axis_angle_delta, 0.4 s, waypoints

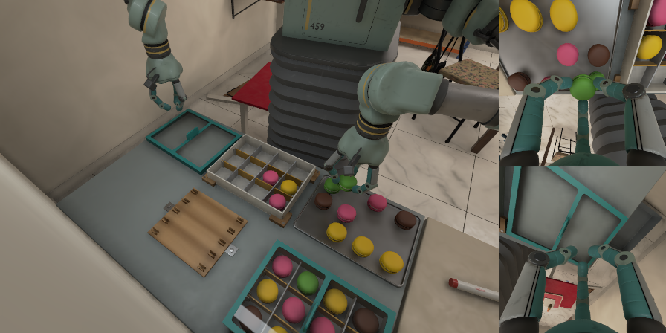R 318 -385 120, 0 0 -100, -23 -97 0, 21, tips 0 -19 147, 16 9 146, -16 9 147. L 377 136 86, 1 0 -100, 31 -95 0, 38, tips 0 27 147, 23 -13 147, -23 -13 147. Base. Camera 801 77 553, -60 -28 -75, -40 92 -2

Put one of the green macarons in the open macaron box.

right position: 0.1 -0.1 -0.1; rotation: 0.88 0.46 -0.08 0.1; gripper: 2.2; thumb: 0.0 0.0 0.0; index: 0.0 0.0 0.0; middle: 0.0 0.0 0.0
left position: 5.4 -15.0 0.3; rotation: 0.44 0.83 0.35 0.1; gripper: 2.4; thumb: 0.0 -0.2 -0.1; index: -0.5 0.2 -0.2; middle: 0.5 0.2 -0.1
base: 0.0 0.0 0.0
